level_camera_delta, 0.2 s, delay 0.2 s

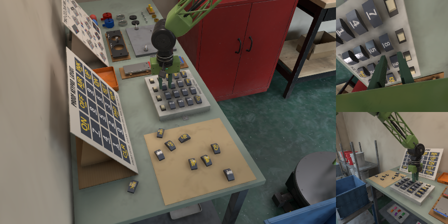R -14 708 859, 0 100 0, -99 0 -15, 26. Base. Camera 1613, 0 70 71, 100 0 0

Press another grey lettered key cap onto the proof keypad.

R530490403499554500500 B500500500
